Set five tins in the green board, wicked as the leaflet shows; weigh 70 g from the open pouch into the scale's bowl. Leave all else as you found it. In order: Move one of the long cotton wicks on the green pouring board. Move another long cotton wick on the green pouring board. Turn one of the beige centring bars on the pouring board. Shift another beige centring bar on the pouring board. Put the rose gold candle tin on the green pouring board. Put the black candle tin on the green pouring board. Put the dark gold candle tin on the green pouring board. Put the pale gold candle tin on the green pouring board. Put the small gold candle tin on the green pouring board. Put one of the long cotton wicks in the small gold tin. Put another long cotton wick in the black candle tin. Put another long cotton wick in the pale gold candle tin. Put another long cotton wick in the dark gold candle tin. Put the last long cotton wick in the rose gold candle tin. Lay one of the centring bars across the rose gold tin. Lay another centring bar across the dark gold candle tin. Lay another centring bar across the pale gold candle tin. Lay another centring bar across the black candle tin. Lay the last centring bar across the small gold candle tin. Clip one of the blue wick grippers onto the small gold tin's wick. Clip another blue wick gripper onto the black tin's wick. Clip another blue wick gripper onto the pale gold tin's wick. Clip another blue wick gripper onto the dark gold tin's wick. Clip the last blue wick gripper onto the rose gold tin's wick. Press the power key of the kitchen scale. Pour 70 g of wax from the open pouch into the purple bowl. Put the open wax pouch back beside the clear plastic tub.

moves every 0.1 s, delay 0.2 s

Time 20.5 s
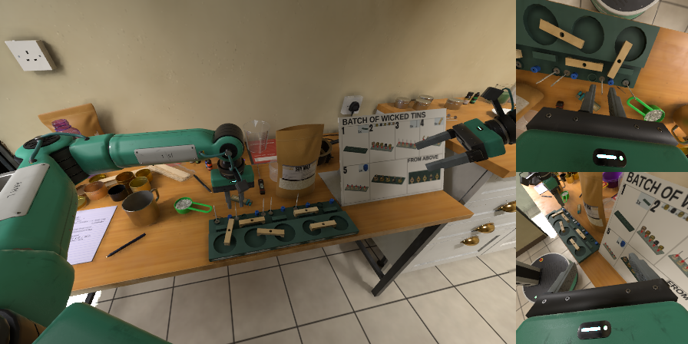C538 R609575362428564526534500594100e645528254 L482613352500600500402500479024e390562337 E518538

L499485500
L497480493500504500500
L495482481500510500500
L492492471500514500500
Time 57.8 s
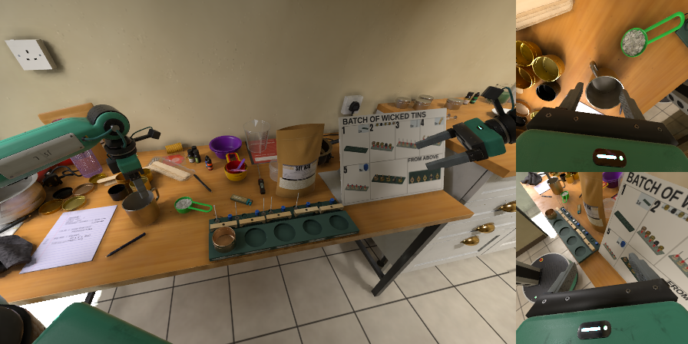C538 R609574362428564526534500594100e646528255 L404605364500600499564499423070e349561289 E518538

L453500523500490501500
L454504522500491501500
L457509521501492501500
L468516516501495500500
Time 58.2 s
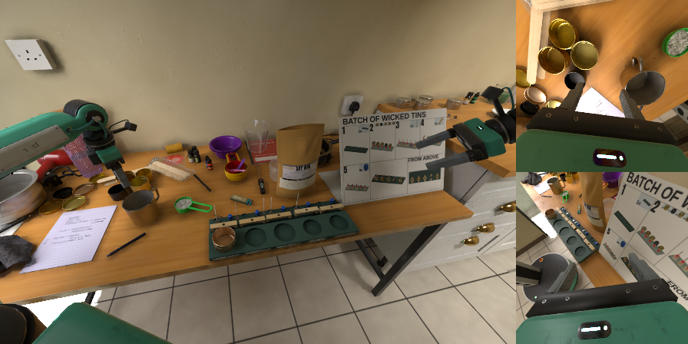C538 R609574362428564526534500594100e646528255 L386605373501600499573499432070e349561289 E518538

L483526508
L495524502
L500512499
hold
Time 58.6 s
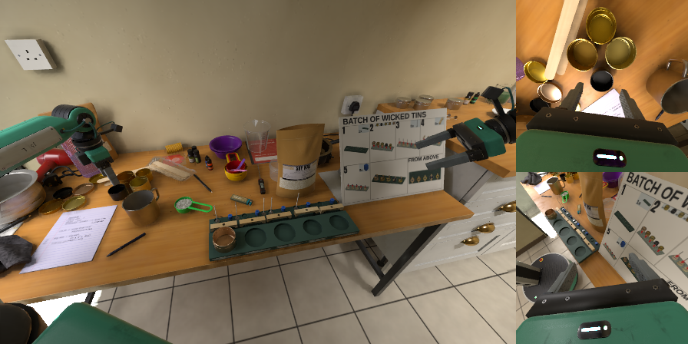C538 R609574362428564526534500594100e646528255 L372614380501600499578499438070e349562289 E518538

L501499499
hold
hold
hold
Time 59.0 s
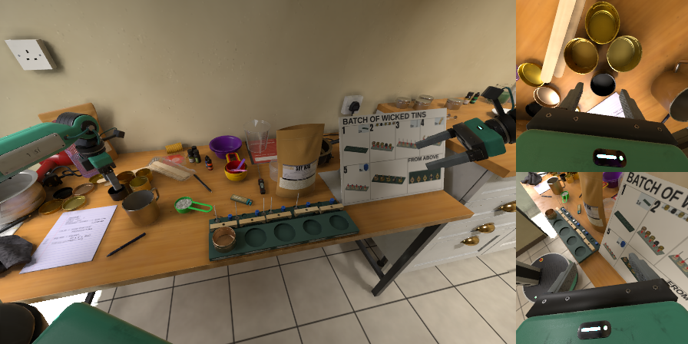C538 R609574362428564526534500594100e646528255 L372616380500600500578500438070e349562289 E518538

L502498499
hold
hold
hold
L501502497500499500496
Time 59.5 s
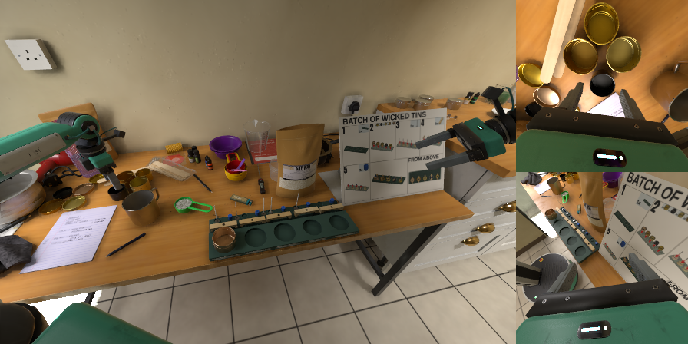C538 R609574362428564526534500594100e646528255 L373616380500600500578500438070e349562289 E518538

L501505496
L501510497
L501514498
L501518499
L501518499
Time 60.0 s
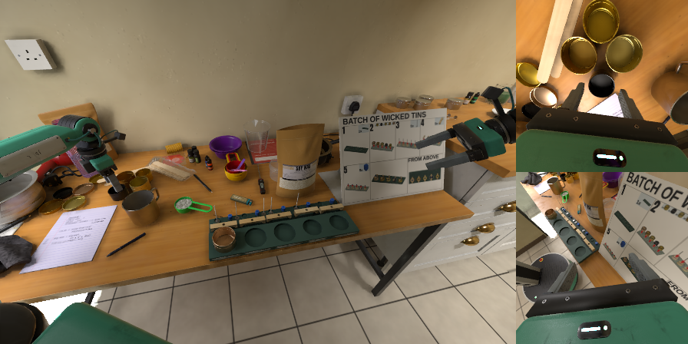C538 R609574362428564526534500594100e646528255 L373619379500600500579500439066e349562289 E518538

L501512499500500500503
L500505499
L500501499501500500496
hold
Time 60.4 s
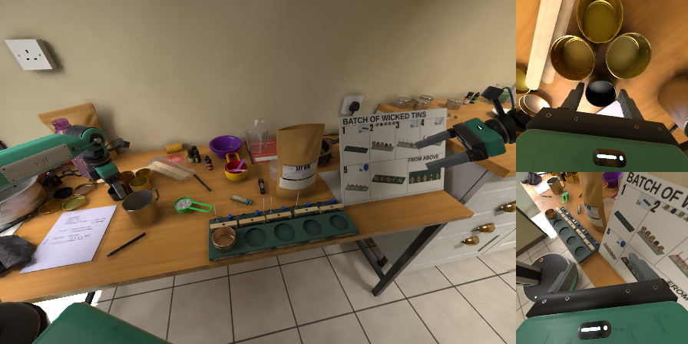C538 R609574362428564526534500594100e646528255 L373626379500600500579499438069e349562289 E518538

hold
hold
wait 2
L500498498500500501496
hold
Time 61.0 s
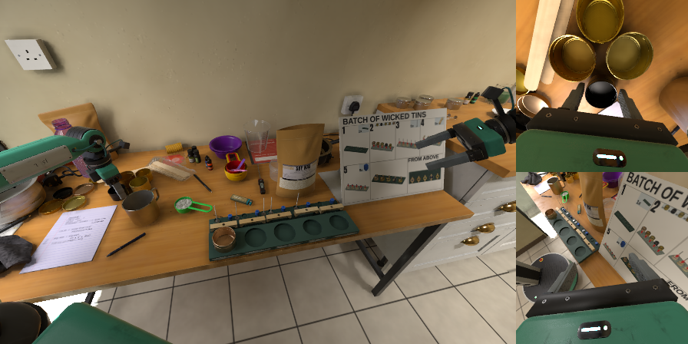C538 R609574362428564526534500594100e646528255 L373626379500600500579500438065e349562289 E518538

L501499499500500500496
hold
L500499499500500500496
L500498499
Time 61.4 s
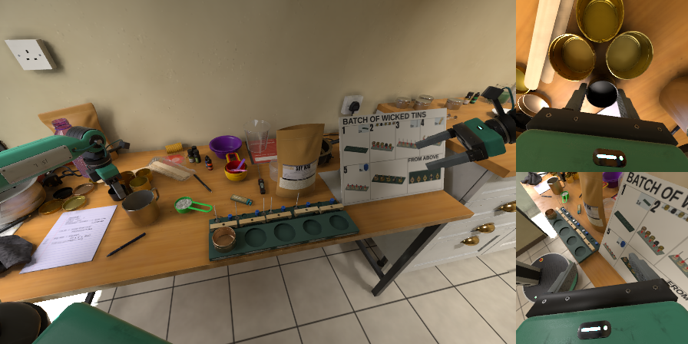C538 R609574362428564526534500594100e646528255 L373626379500600500579500439057e349562289 E518538

L500498499500500500496
hold
L501493499500500500496
L502483499
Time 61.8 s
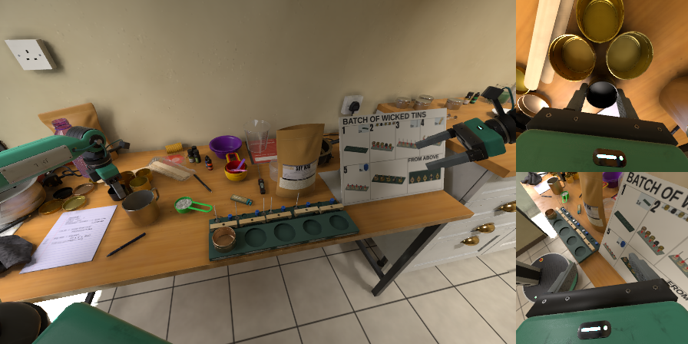C538 R609574362428564526534500594100e646528255 L373626379500600500579500438054e349562289 E518538

L502471499
L502460499
L507454498
L515454495
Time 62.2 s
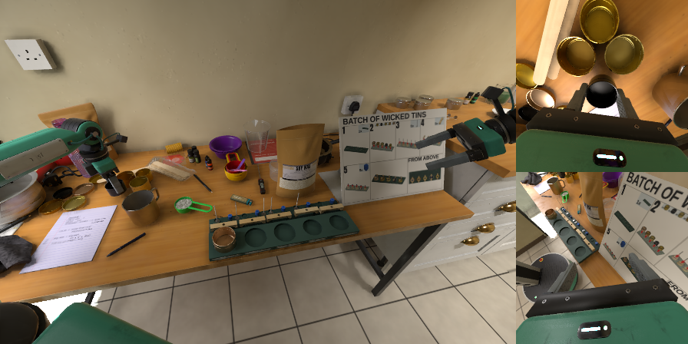C538 R609574362428564526534500594100e646528255 L373615379500600500579500439054e349562289 E518538

L527464492
L540481489
L549495486
L553500484
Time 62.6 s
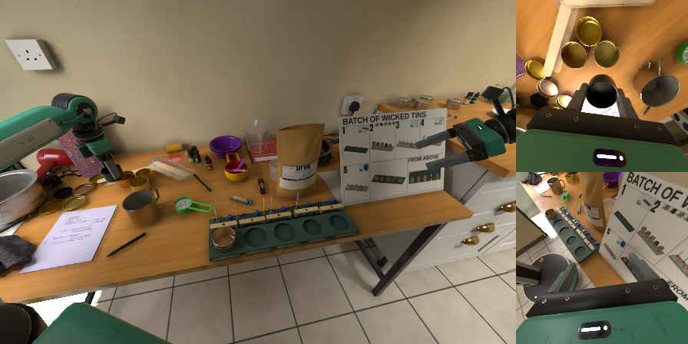C538 R609574362428564526534500594100e646528255 L382601377500600500579500439054e349561290 E518538

L554499484
L554499485
L553499485e510502521
L553499483e512500523
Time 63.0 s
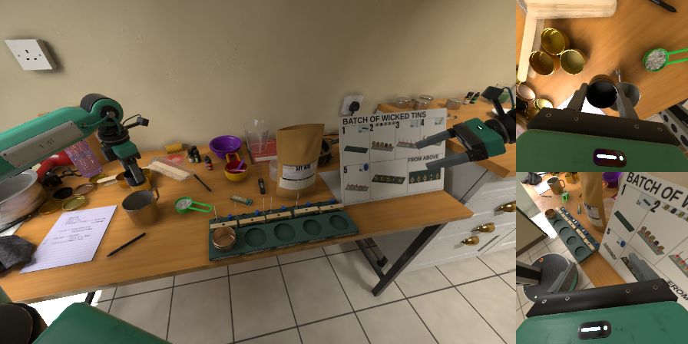C538 R609574362428564526534500594100e646528255 L406601370500600500579500439054e352563296 E518538

L552498483
L551497485
L551498485
L552500484
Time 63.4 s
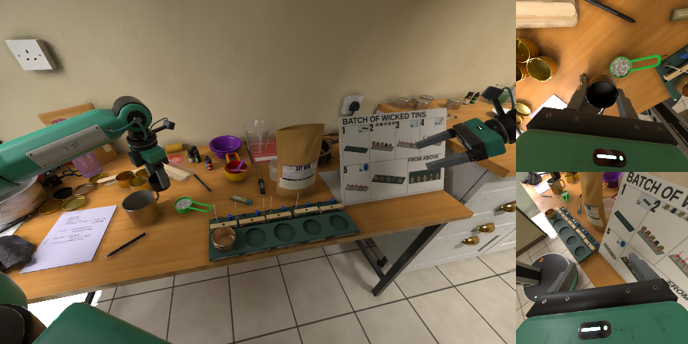C538 R609574362428564526534500594100e645528255 L428601364500600500579500439054e358563306 E518538

L552501484
L553500484
L552499484
L552498483e535501533
